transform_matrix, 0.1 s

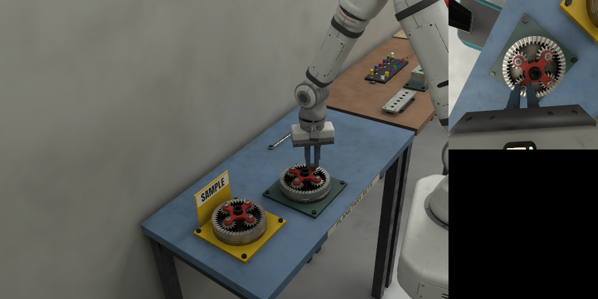R 446 -119 75, -1 0 -100, 90 43 -1, 12. Base. Camera 143 881 814, 42 -73 -54, -89 -44 -11
matrix: -0.430 0.903 -0.008 0.446 0.903 0.430 -0.001 -0.119 0.002 -0.008 -1.000 0.075; gripper: 0.012
base: 0.000 0.000 0.000

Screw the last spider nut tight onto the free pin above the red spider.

matrix: -0.333 0.943 -0.008 0.446 0.943 0.333 0.000 -0.119 0.002 -0.007 -1.000 0.075; gripper: 0.007
